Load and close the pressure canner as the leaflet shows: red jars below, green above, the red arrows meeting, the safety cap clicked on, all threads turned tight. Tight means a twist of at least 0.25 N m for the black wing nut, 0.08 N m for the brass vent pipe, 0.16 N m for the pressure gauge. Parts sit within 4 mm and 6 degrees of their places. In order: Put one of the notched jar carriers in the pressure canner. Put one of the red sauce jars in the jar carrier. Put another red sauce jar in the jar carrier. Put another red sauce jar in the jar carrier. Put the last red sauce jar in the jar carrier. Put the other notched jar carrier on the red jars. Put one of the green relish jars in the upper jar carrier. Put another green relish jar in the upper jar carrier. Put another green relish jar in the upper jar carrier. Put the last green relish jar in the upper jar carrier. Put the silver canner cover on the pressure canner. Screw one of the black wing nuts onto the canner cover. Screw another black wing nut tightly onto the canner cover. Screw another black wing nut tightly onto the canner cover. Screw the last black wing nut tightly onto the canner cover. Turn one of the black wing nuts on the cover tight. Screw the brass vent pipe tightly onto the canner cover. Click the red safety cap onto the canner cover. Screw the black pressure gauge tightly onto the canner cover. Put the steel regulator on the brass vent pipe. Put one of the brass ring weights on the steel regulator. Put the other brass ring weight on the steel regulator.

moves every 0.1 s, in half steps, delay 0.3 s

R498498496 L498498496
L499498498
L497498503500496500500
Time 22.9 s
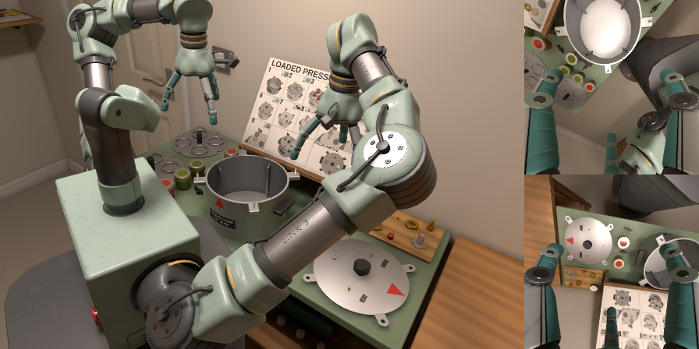C536 R536603415500600500444500583142t500418647i571541647m429541647e540567348 L457599459500600500556500417142t500582647i571459647m429459647e392559477

L497498512502490499500
L494498527502482499500e487500495
L489498540502474499500e479498492
L481500554503466497500e471500488
L474502566503458497500e465502489
L467504577503452497500e460506489
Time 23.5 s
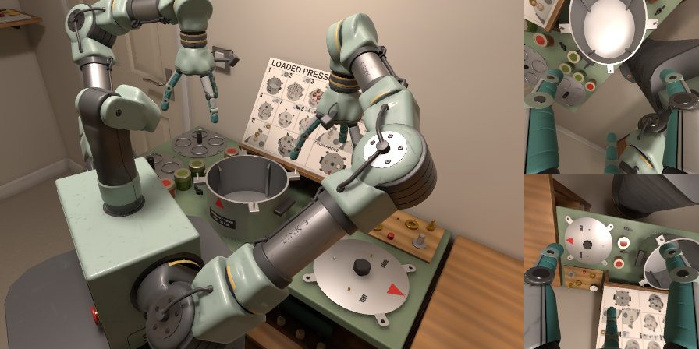C536 R536603415500600500444500583142t500418647i571541647m429541647e540567348 L457599462500600500561500421142t500582647i571459647m429459647e391559477

L458506585504446498500e458506488
L447510590502444499500e455510486
L438512594502442499500e451512486
L427518594502440499500e451516486
L421520590502440499500e451518486
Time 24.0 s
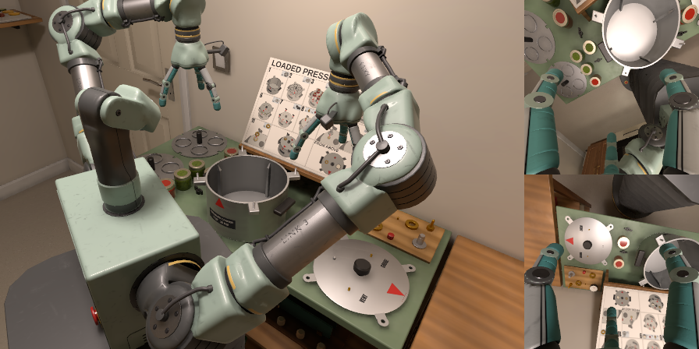C536 R536603415500600500444500583142t500418647i571541647m429541647e540567348 L451600478502600502584500445142t500582647i571459647m429459647e383560475

L414526584500442500500e451520488
L413528576500446500500e454520489
L414530569498450501500e459520491
L418530559499456503500e464520491
L426530546497460503500e471518493
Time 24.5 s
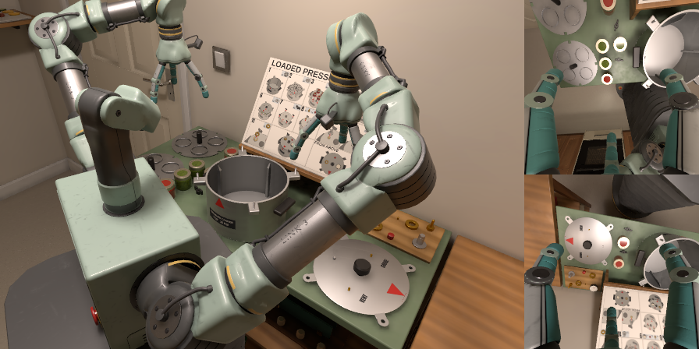C536 R536603415500600500444500583142t500418647i571541647m429541647e540567348 L435605498502600502599498486142t500582647i571459647m429459647e371564472

L437526535499468503500e476516495
L450522526499474503500
L464514517499482503500
L480506509
hold
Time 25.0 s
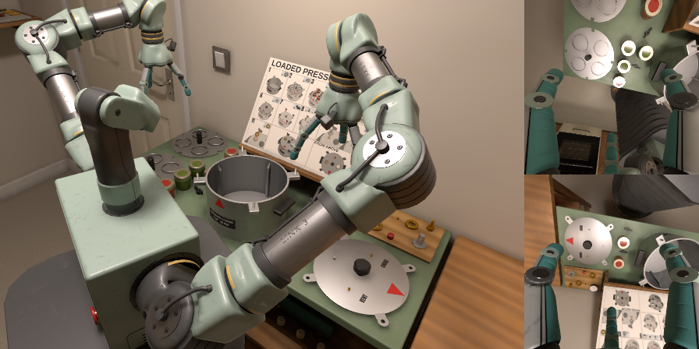C536 R536603415500600500444500583142t500418647i571541647m429541647e540567348 L419612509501600500599499516142t500582647i571459647m429459647e363569470

L497498497
hold
hold
hold
hold
hold
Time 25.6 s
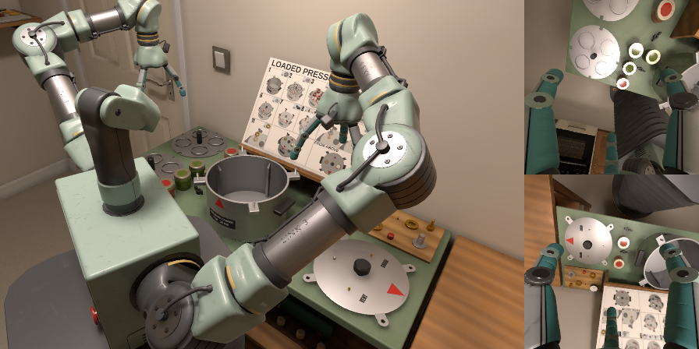C536 R536603415500600500444500583142t500418647i571541647m429541647e540567348 L415614511500600500598500522142t500582647i571459647m429459647e361570469

L499494494
hold
hold
L499496494
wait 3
R503498466500488500500t500506500i495497500m505497500 L486496508t500494500i495503500m505503500
R506498437500474500500t500512500i490494500m510494500 L473498518t500488500i489506500m511506500
R510498405500462500500t500511500i490494500m510494500 L463500525t500489500i490506500m510506500
